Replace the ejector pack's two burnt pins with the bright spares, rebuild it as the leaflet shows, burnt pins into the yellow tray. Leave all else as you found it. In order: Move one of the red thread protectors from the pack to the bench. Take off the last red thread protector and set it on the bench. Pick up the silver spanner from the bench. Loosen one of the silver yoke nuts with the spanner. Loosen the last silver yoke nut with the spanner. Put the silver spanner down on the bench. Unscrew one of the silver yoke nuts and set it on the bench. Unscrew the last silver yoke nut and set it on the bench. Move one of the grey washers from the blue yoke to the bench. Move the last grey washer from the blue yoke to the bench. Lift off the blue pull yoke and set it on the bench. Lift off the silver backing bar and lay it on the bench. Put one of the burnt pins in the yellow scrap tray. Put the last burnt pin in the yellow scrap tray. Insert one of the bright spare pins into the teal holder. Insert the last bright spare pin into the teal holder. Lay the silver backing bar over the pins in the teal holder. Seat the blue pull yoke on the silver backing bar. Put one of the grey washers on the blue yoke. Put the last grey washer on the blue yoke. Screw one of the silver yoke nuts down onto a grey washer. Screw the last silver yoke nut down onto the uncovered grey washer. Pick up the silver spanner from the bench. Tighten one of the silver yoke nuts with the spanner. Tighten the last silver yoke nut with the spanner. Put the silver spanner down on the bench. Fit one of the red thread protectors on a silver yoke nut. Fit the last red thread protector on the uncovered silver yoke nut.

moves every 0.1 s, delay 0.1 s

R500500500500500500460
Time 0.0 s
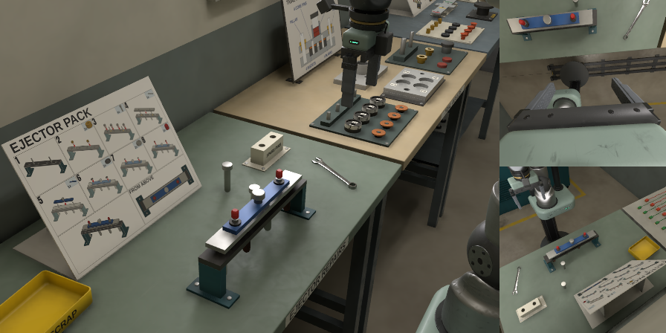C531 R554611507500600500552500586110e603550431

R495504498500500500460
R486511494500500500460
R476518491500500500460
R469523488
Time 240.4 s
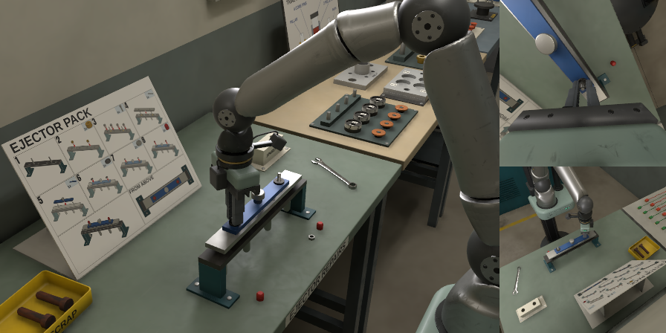C531 R496668484500600500543500410013e567560456

R500499500500523500500
R500499500500513500500
hold
hold
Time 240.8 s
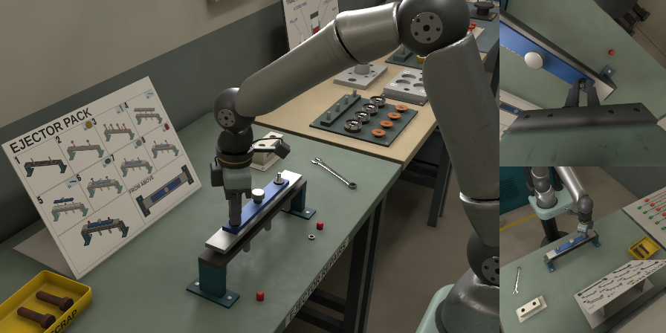C531 R496668484500600500513500401013e566560455

R500500500500501500500
hold
R500500500500501500514
hold
hold
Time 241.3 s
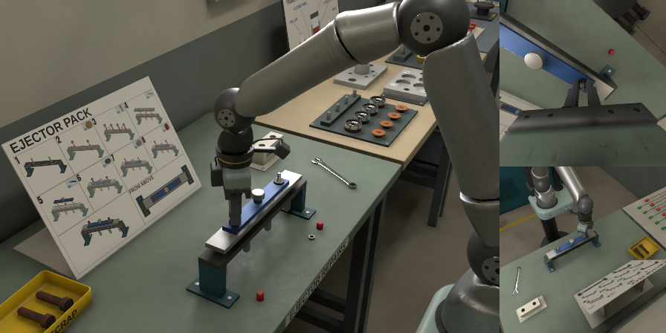C531 R496668484500600500512500401027e566560455

hold
R500494500
R500485500
R504483502500496500500
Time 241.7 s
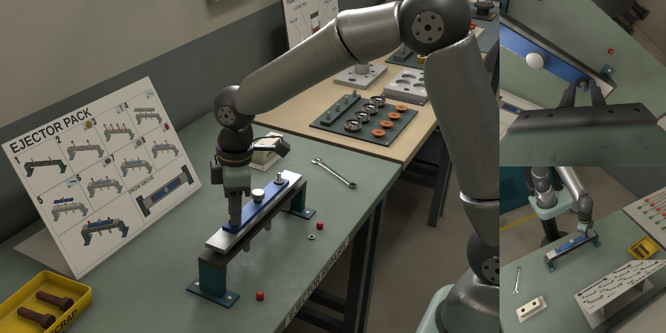C531 R496666484500600500512500401027e566560454

R511489505500490500500
R519498506500481500500
R525505506500471500500
R527508506500465500500
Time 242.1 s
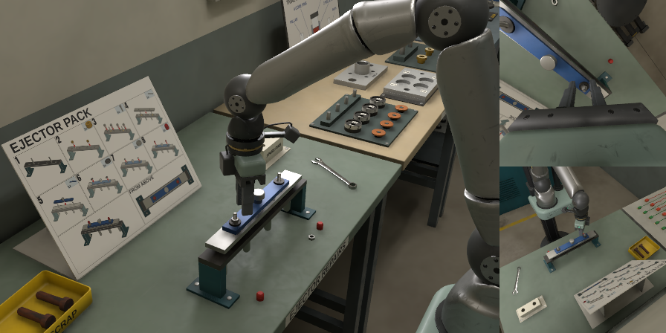C531 R502662486500600500533500406027e572558453

R526509504500463500500
R525511504500463499500
R525512504500463499500
R525512507500464500500
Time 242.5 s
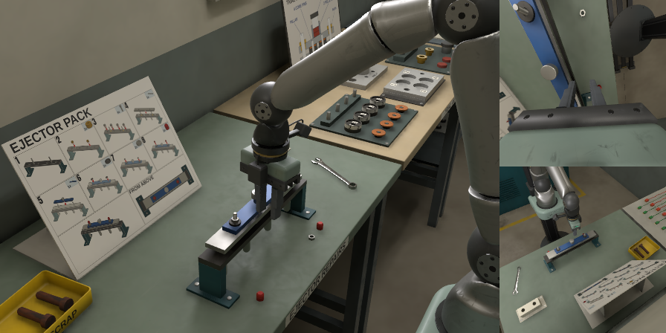C531 R513667488500600500579500438027e578556453

R525513509500464500500
R523514511500463500500
R521515514500463500500
R519515517500463500500e505503517
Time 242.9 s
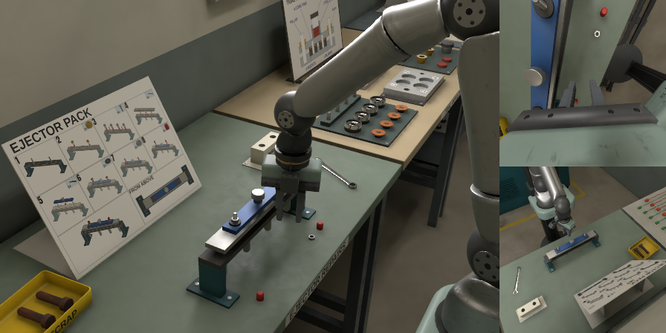C531 R524673493500600500599500490027e582555455

R517516519500463499500
R515516520500463499500
R512515520500463500500
R512516522500464500500
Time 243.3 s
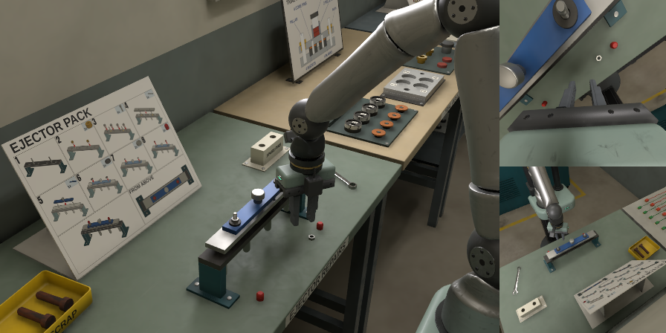C531 R531680501500600500589500545027e583557463

R513518523500464500500
R512520521500469500500
R510520515500480500500
R506514508500490500500
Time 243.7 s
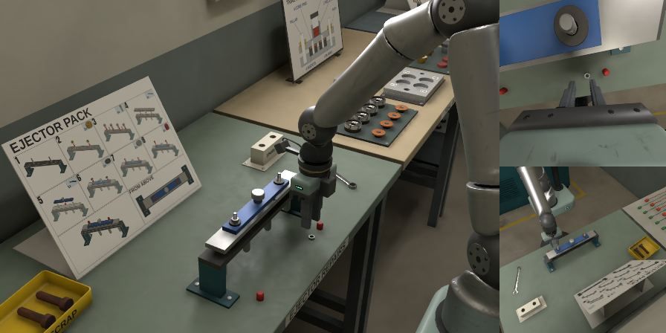C531 R537688510500600500558500582027e584561474

R503506503501496500500
hold
hold
R500500500
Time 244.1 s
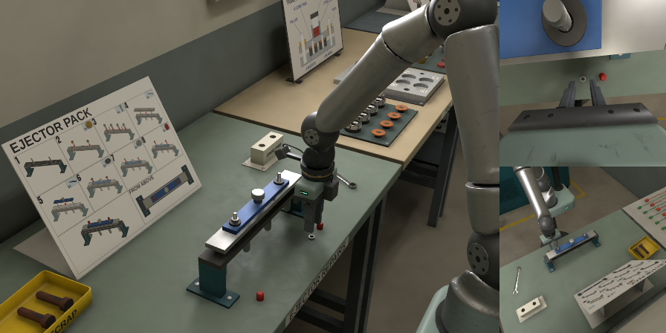C531 R538691512500600500552500585027e584563477

R500505500
R500513500
R500517500
R500514500
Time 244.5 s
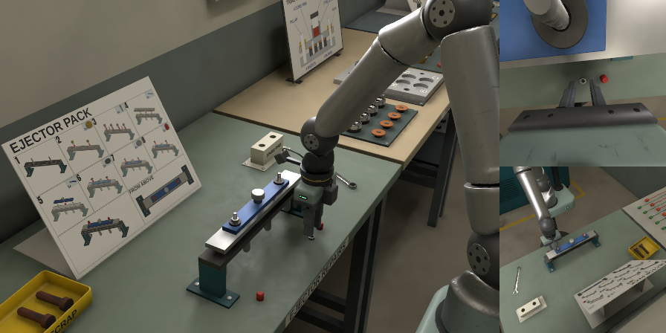C531 R538695512500600500553500585027e583564478

R500510500
R500507500
R500504500
hold
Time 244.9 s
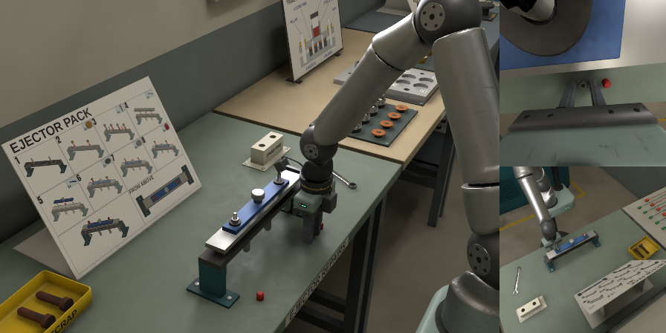C531 R538699512500600500553500585027e581566481

hold
R500500500500500500473
hold
hold
hold
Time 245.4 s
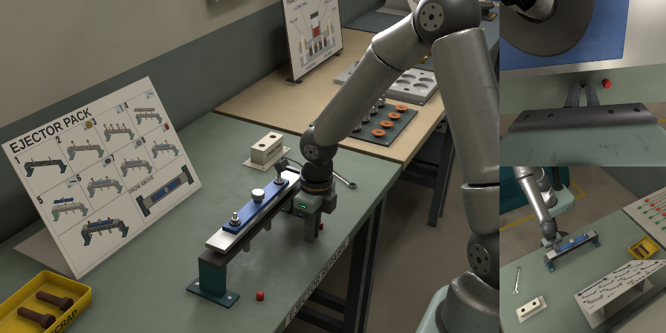C531 R538699512500600500553500585012e580566481

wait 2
R500496500
R500490500500499500500
R499478501500492500500
R498468501499484500500
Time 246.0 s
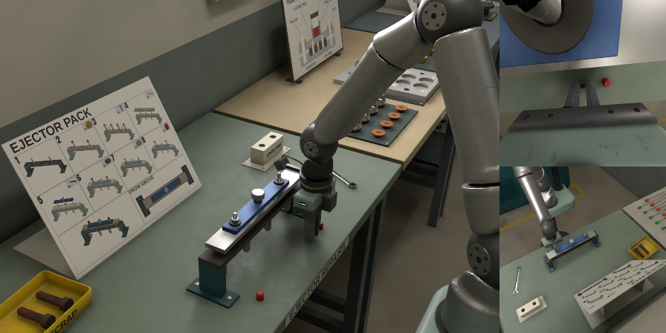C531 R537697512500600500552500585012e581565480

R497466502499475500500e520490489
R495468503500468500500e518493492
R494470504500465500500
R492471505500465500500
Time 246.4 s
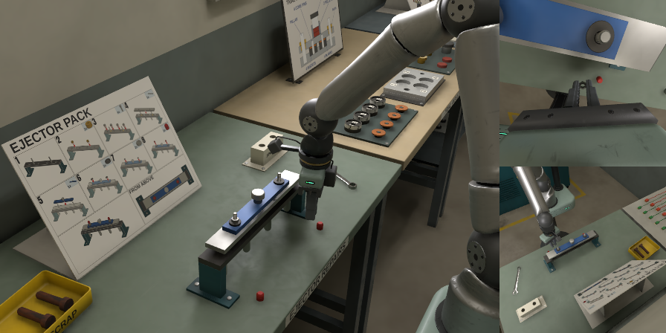C531 R536683513500600500518500598012e589561475

R491473505500465500500
R490475505500465500500
R490477506500465500500
R490478507500464500500
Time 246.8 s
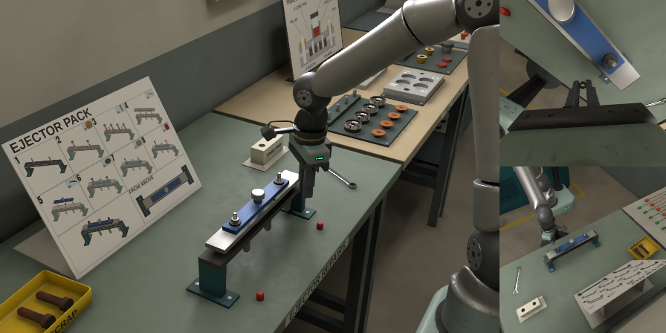C531 R532670515500600500465500594012e593559473

R489480506500464500500
R489482506500465500500e506505510
R489484506500465500500e506506513
R489486507500465500500
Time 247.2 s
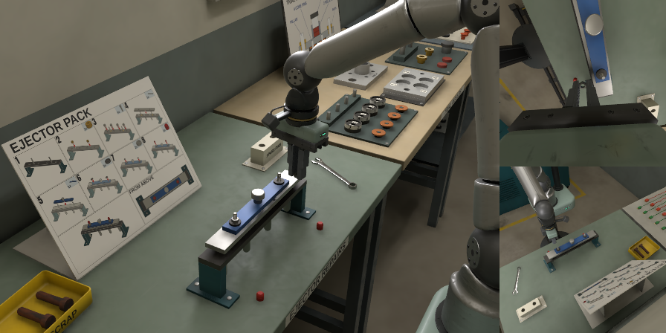C531 R527661517500600500421500562012e596560476

R486486508500465500500
R484488509500466500500
R487495507500474500500
R490503505500484500500
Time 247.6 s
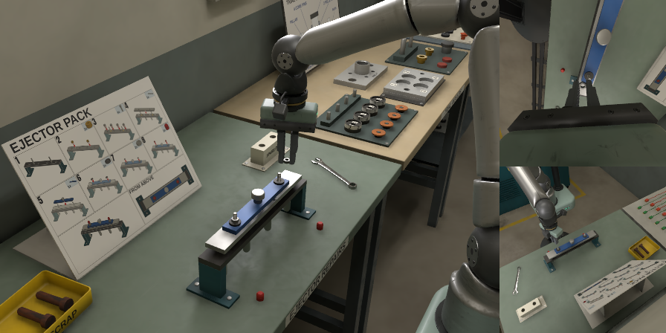C531 R522655521500600500401500513012e597564482

R494506503500493500500
R498505501500498500500
R500503500
R500503500
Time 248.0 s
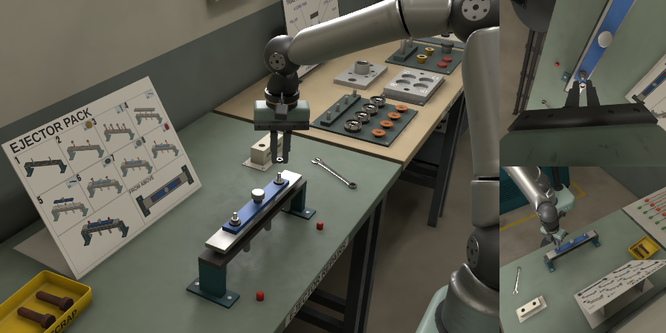C531 R519656522500600500400500498012e595566486

hold
hold
hold
R500506500
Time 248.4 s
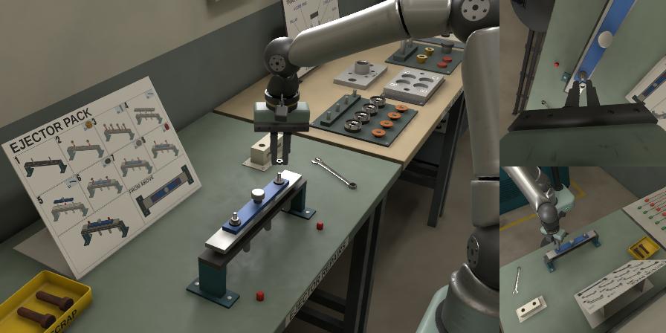C531 R519657522500600500400500498012e595567486

R501511500
R500512500
R500509500
R500506500
